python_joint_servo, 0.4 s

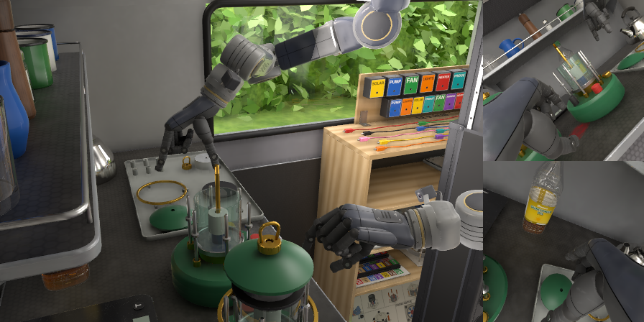R joints 47 69 -80 98 36 -81 75, 571 -204 160, 9 15 -98, 90 -43 2, 70, tips 15 -12 123, 15 102 125, 6 44 74, -10 41 65, -21 39 58. L joints 85 49 -127 111 -40 -10 80, 459 88 88, 52 -37 -77, -63 44 -64, 29, tips 15 -16 124, 15 -77 125, 6 -44 74, -10 -40 66, -21 -39 59. Torso joints 643. Base. Camera 858 524 503, -45 -80 -40, -87 50 0
right.servo_j([0.817, 1.205, -1.405, 1.710, 0.637, -1.421, 1.315])
right.gripper.move(0.070)
right.move_thumb(0.015, -0.012, 0.123)
right.move_index(0.015, 0.102, 0.125)
right.move_middle(0.006, 0.044, 0.074)
right.move_ring(-0.010, 0.041, 0.065)
right.move_little(-0.021, 0.039, 0.058)
left.servo_j([1.488, 0.860, -2.211, 1.932, -0.701, -0.168, 1.403])
left.gripper.move(0.029)
left.move_thumb(0.015, -0.016, 0.124)
left.move_index(0.015, -0.077, 0.125)
left.move_middle(0.006, -0.044, 0.074)
left.move_ring(-0.010, -0.040, 0.066)
left.move_little(-0.021, -0.039, 0.059)
torso.move(0.643)
base.move(0.000, 0.000, 0.000)

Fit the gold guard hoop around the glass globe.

right.servo_j([0.956, 1.160, -1.475, 1.632, 0.531, -1.448, 1.361])
right.move_thumb(0.015, -0.012, 0.124)
right.move_index(0.015, 0.106, 0.123)
right.move_little(-0.021, 0.039, 0.060)
left.servo_j([1.490, 0.857, -2.211, 1.930, -0.702, -0.165, 1.403])
left.move_thumb(0.015, -0.017, 0.124)
left.move_little(-0.021, -0.039, 0.060)
